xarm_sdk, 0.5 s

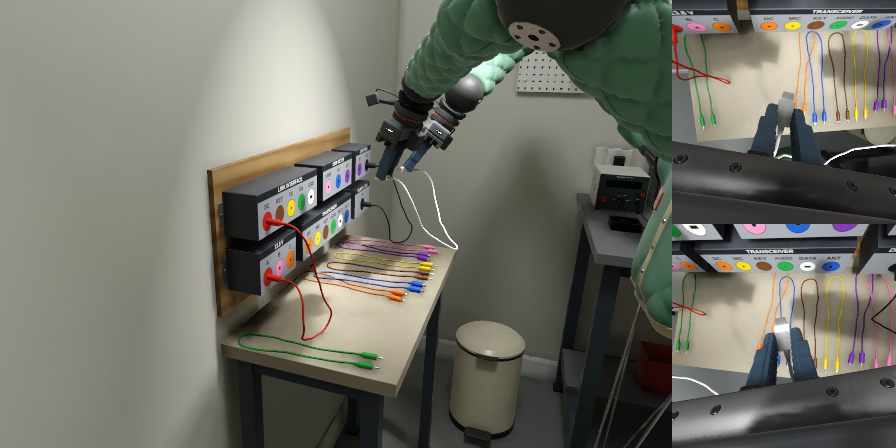R 689 -74 1093, 54 16 -82, 27 -96 -1, 16. L 700 113 1108, 37 -10 -92, -27 -96 0, 16. Base. Camera 424 1116 1321, 34 -89 -30, -93 -36 1
right.set_servo_cartesian([688.9, -74.4, 1093.2, -179.6, -34.4, 15.7])
right.set_gripper_position(122)
left.set_servo_cartesian([699.7, 112.9, 1107.6, 179.9, -22.6, -15.4])
left.set_gripper_position(123)
base.move(0.0, 0.0, 0.0)

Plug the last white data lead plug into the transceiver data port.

right.set_servo_cartesian([768.7, -89.5, 995.6, -180.2, -35.8, 0.2])
right.set_gripper_position(0)
left.set_servo_cartesian([782.7, 104.8, 1085.6, 179.9, -22.3, -0.3])
left.set_gripper_position(3)
base.move(-0.1, -0.2, 0.0)
